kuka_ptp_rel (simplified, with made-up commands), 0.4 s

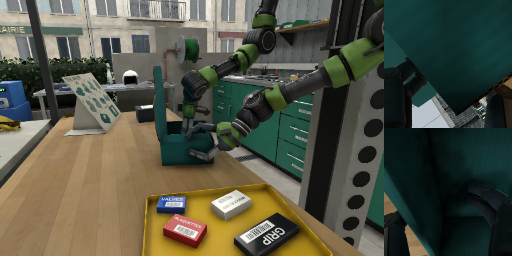R joints -28 10 61 -41 -87 -50, 479 -105 22, 17 -4 -98, 0 100 -4, 60, tips 0 -39 145, 12 38 145, -12 38 147. L joints -30 -17 78 -56 -42 32, 463 117 69, 94 -22 -26, -6 65 -76, 35, tips 0 26 143, 12 -32 146, -12 -21 145. Torso joints 808. Base. Camera 491 753 316, -5 -96 -29, -100 6 -2

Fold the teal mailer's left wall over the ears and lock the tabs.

R: PTP_REL {A1 0.07, A2 -0.02, A3 0.04, A4 0.01, A5 0.05, A6 -0.06}
R: GRIP(74.4)
R: SET_index({index_x 0.0, index_y -2.6, index_z 1.2})
L: PTP_REL {A1 -2.65, A2 2.13, A3 -3.41, A4 -4.81, A5 -6.23, A6 -1.59}
L: GRIP(17.2)
L: SET_thumb({thumb_x 0.0, thumb_y -3.6, thumb_z -0.6})
L: SET_index({index_x 0.0, index_y 2.3, index_z -0.4})
L: SET_middle({middle_x 0.0, middle_y 3.5, middle_z -0.4})
